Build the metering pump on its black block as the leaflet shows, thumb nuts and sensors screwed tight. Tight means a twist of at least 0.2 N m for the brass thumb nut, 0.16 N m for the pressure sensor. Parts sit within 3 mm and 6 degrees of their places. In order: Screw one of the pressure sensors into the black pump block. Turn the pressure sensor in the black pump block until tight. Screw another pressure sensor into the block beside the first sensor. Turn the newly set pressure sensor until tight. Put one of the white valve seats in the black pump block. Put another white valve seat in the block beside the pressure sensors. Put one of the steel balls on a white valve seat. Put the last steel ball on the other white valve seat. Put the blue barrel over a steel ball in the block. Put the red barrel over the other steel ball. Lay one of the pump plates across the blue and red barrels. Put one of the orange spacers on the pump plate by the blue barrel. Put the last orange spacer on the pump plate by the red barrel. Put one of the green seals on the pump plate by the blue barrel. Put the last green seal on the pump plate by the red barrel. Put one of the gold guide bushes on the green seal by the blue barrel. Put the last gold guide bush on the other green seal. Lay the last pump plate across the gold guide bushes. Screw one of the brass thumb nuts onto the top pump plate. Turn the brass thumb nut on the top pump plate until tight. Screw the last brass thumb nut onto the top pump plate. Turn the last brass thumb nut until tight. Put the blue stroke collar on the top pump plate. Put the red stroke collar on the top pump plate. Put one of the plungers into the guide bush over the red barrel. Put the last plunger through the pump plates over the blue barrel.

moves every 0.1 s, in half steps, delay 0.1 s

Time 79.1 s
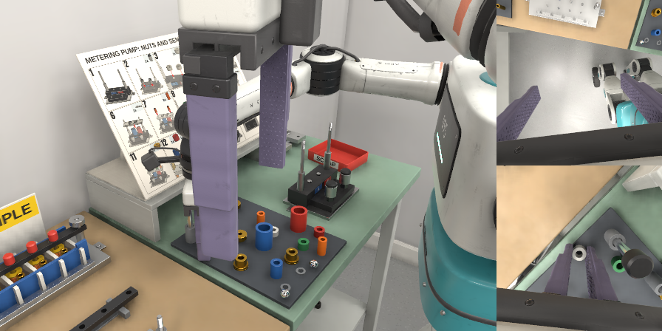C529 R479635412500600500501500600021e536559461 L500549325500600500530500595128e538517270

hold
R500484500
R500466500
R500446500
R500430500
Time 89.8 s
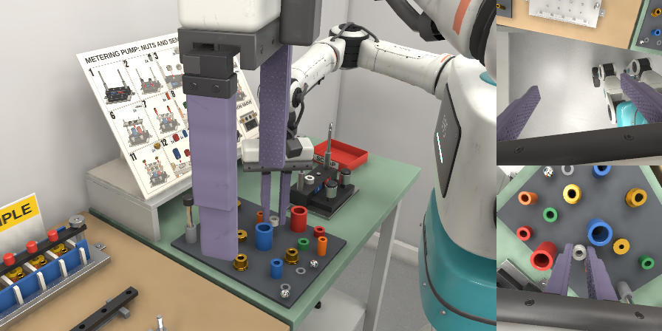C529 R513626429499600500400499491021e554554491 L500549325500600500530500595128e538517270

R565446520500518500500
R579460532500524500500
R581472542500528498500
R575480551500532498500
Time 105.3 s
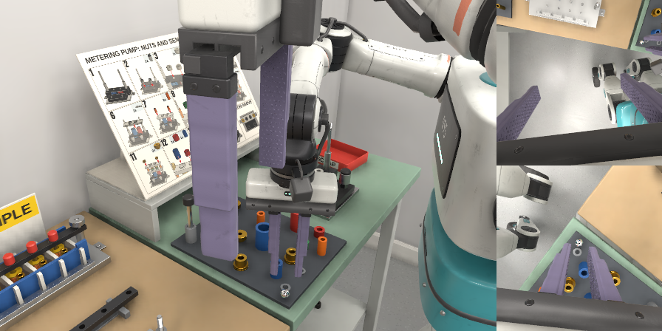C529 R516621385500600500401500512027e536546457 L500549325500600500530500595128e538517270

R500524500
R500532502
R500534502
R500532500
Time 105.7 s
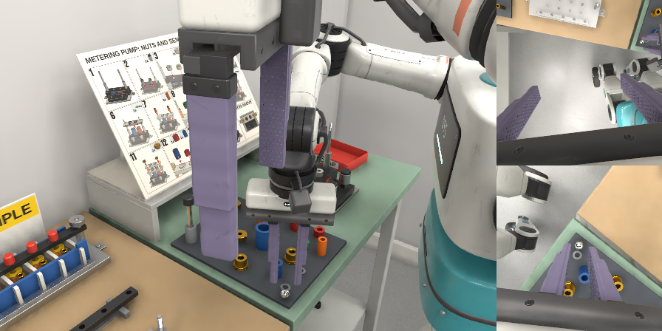C529 R516628385500600500401500512027e535549457 L500549325500600500530500595128e538517270

R500528500
R500524500
R500520500
R500514500
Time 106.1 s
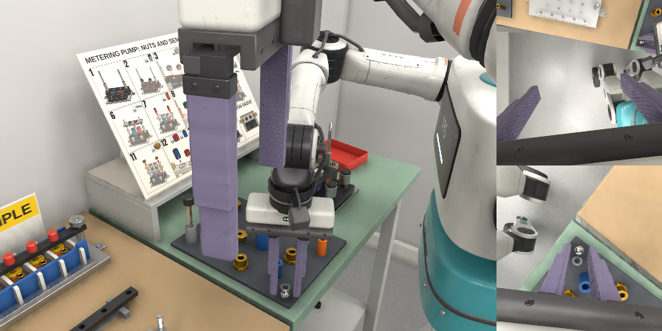C529 R516633385500600500401500512027e535552457 L500549325500600500530500595128e538517270

R500508500
hold
hold
R500500500500500500473
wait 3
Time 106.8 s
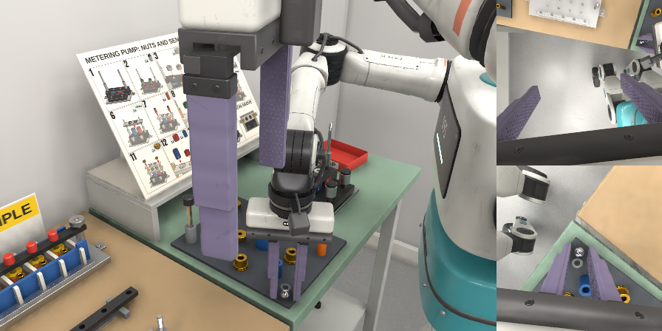C529 R516634385500600500401500512027e535553457 L500549325500600500530500595128e538517270

hold
hold
hold
hold
R502482502
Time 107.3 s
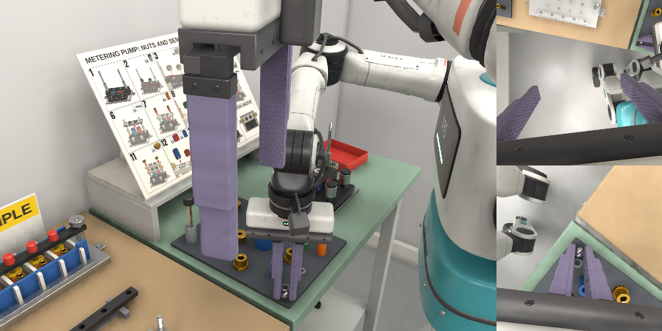C529 R516634385500600500401500512014e535553457 L500549325500600500530500595128e538517270

R505464507
R513452524502504500500
R524446540502508498500
R534444563500510498500
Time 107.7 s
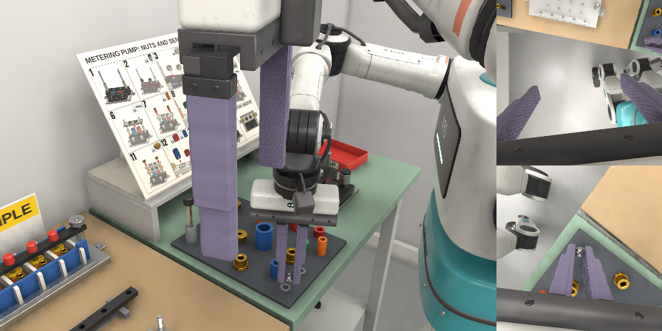C529 R519624390500600500401500515014e537547462 L500549325500600500530500595128e538517270

R544450579500514498500e542462584
R546460591500516498500
R545468597502516498500
R541476600502516498500
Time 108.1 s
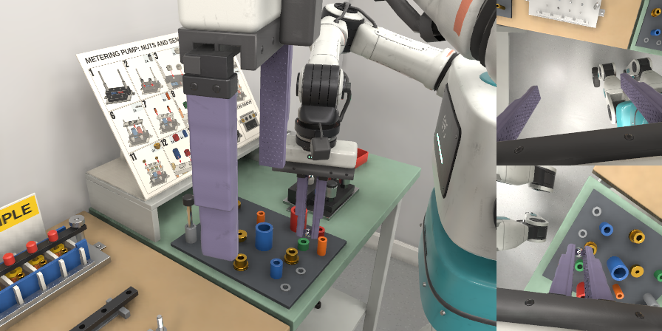C529 R529615409499600499403500526014e549541482 L500549325500600500530500595128e538517270

R538482603502518498500
R534486605502518500500
R528490607502516500500
R525496609502518498500e599512569
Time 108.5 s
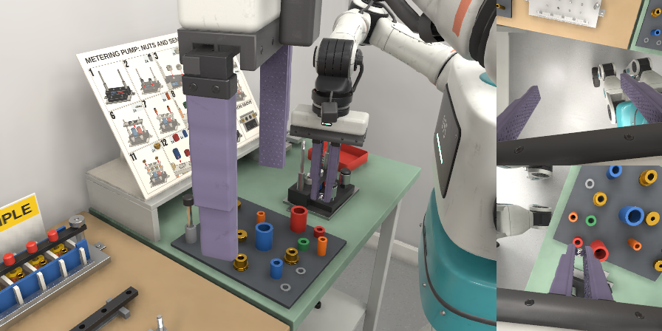C529 R537611432499600499408499538014e569543501 L500549325500600500530500595128e538517270

R521500610502518498500
R517504611502516498500
R513508610502516498500
R508514604502516500500
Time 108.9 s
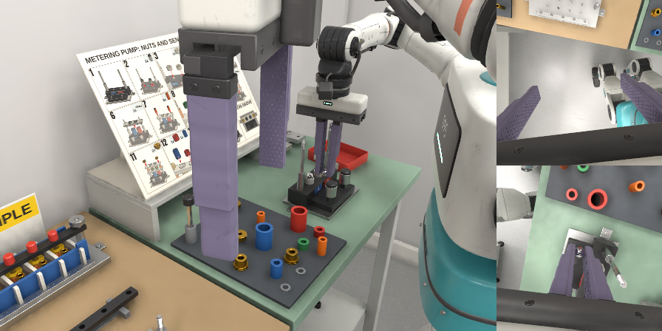C529 R541612456500600499413501550014e592549512 L500549325500600500530500595128e538517270

R504518597504516499500
R501522579504512499500
R497524562502510500500
R497524539
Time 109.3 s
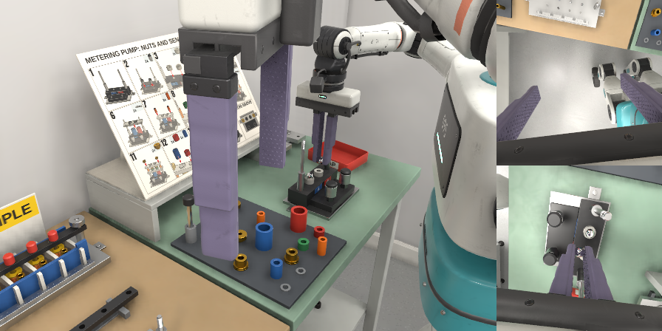C529 R542617474500600500419500558014e605554515 L500549325500600500530500595128e538517270

R500522520
R500512508
hold
R500500500
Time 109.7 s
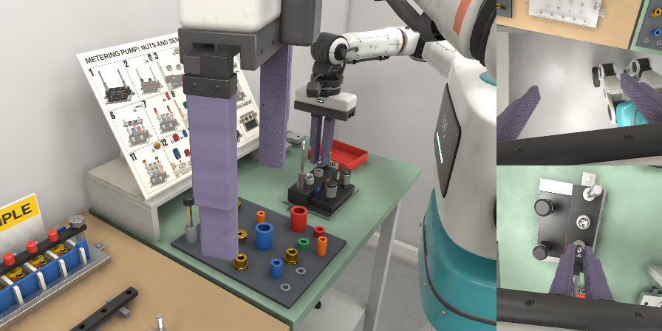C529 R542619476500600500419500559014e606556515 L500549325500600500530500595128e538517270

hold
R500500500500502500500
R500504500
R500510500
R500512500
R500510500
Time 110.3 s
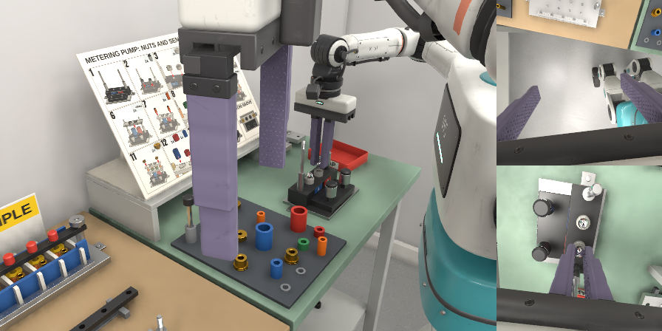C529 R542621476500600500420500560014e606556515 L500549325500600500530500595128e538517270

R500510500
R500510500
R500510500
R500508500
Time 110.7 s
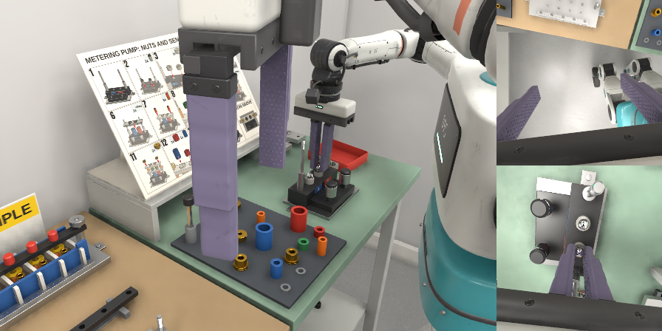C529 R542623476500600500420500560014e606557515 L500549325500600500530500595128e538517270

hold
hold
R500502500500500500514
R500502500500500500513
hold
